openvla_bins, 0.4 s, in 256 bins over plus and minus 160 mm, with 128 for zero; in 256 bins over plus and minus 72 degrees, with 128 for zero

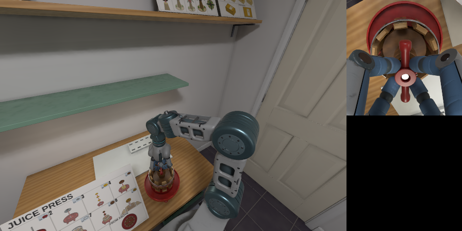R -63 254 648, 0 83 55, -81 -32 49, 24, tips 0 -20 156, 22 0 156, 0 23 156, -21 0 156. Base. Camera 781, 0 -83 -55

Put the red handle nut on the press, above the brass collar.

128 131 130 128 168 154 15 128 128 128 128 129 128 128 128 128 128 128 128 128 128 128
